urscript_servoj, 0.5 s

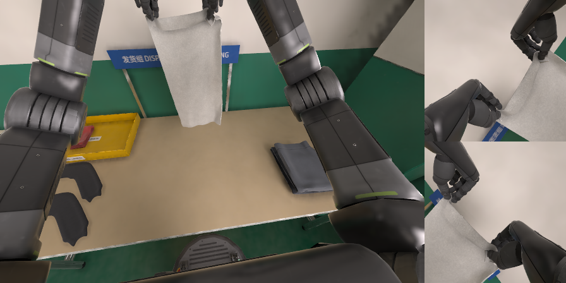R joints 94 12 -40 68 34 -74 13, 678 -84 591, 58 0 -82, 77 33 55, 0, tips 18 37 124, 22 53 127, 3 50 125, -13 48 121, -28 49 109. L joints 93 11 -37 68 32 -75 11, 678 87 591, 57 0 -82, -77 34 -54, 0, tips 10 -36 124, 21 -49 125, 2 -51 126, -13 -47 122, -28 -49 110. Torso joints 364. Base. Head -8 48. Camera 74 -11 654, 66 -9 -75, -14 -99 0
servoj([1.6380, 0.2113, -0.7067, 1.1883, 0.5968, -1.2868, 0.2338]) # right
rq_move(255) # right
set_thumb([0.018, 0.037, 0.124]) # right
set_index([0.022, 0.053, 0.127]) # right
set_middle([0.003, 0.050, 0.125]) # right
set_ring([-0.013, 0.048, 0.121]) # right
set_little([-0.028, 0.049, 0.109]) # right
servoj([1.6169, 0.1871, -0.6449, 1.1868, 0.5579, -1.3124, 0.1875]) # left
rq_move(255) # left
set_thumb([0.010, -0.036, 0.124]) # left
set_index([0.021, -0.049, 0.125]) # left
set_middle([0.002, -0.051, 0.126]) # left
set_ring([-0.013, -0.047, 0.122]) # left
set_little([-0.028, -0.049, 0.110]) # left
set_torso([0.364])
set_base([0.000, 0.000, 0.0000])
set_head([-0.1390, 0.8366])

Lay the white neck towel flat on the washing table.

servoj([1.6285, 0.1505, -0.7251, 1.0211, 0.5529, -1.1192, 0.1876]) # right
set_thumb([0.020, 0.069, 0.108]) # right
set_index([0.019, 0.029, 0.116]) # right
set_middle([0.005, 0.042, 0.120]) # right
set_ring([-0.013, 0.047, 0.121]) # right
servoj([1.5969, 0.1688, -0.6465, 1.0460, 0.5408, -1.1426, 0.1169]) # left
set_thumb([0.020, -0.070, 0.108]) # left
set_index([0.018, -0.030, 0.116]) # left
set_middle([0.005, -0.041, 0.120]) # left
set_little([-0.028, -0.050, 0.110]) # left
set_base([0.000, 0.000, 0.0001])
